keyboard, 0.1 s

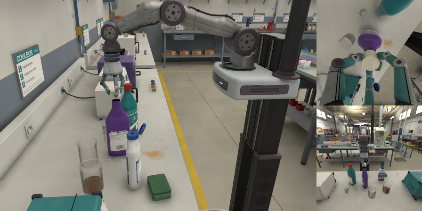R -170 322 896, 1 100 0, 99 -1 -15, 32, tips 0 -21 122, 21 12 122, -19 11 122. Camera 1504, 0 39 92, 100 -1 0

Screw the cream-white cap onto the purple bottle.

> f3 x15
